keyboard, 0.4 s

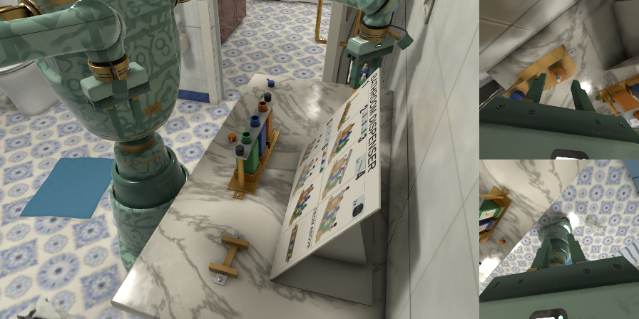R -246 417 583, 0 100 0, -78 0 -63, 33. L 309 473 837, 1 100 0, -90 1 -44, 50. Base. Camera 638, -3 66 75, 100 4 0

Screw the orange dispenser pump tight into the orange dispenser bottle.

L> d1 f31
